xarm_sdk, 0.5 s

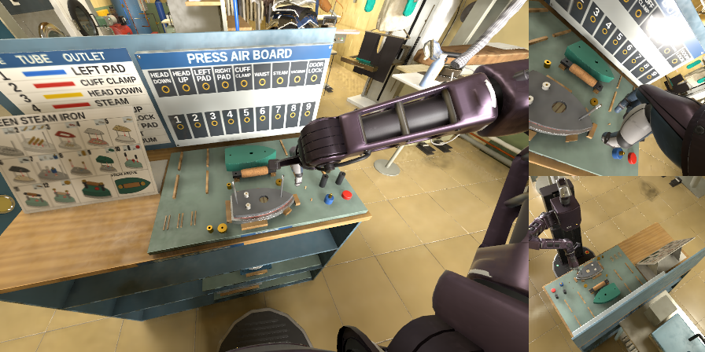R 441 -126 177, 0 -5 -100, 100 -5 0, 25, tips 12 13 104, 12 65 106, 5 36 62, -8 33 56, -18 33 50. Base. Head -6 47. Camera 130 -10 519, 68 -7 -73, -10 -99 0
arm.set_servo_cartesian([441.0, -125.8, 177.0, 180.0, 2.6, 87.3])
arm.set_gripper_position(265)
arm.move_thumb(12.4, 13.2, 104.2)
arm.move_index(12.4, 65.4, 105.6)
arm.move_middle(5.0, 36.4, 62.2)
arm.move_ring(-8.1, 33.3, 55.6)
arm.move_little(-17.9, 32.9, 49.9)
base.move(0.0, 0.0, 0.0)
head.move(-6.0, 47.1)

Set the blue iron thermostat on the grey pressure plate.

arm.set_servo_cartesian([448.3, -246.2, 122.5, 180.1, 5.9, 81.0])
arm.set_gripper_position(268)
arm.move_thumb(12.5, 13.0, 104.2)
arm.move_index(12.3, 66.1, 105.5)
arm.move_middle(4.9, 36.4, 62.3)
arm.move_little(-17.8, 32.9, 50.0)
base.move(0.1, -0.2, 0.0)
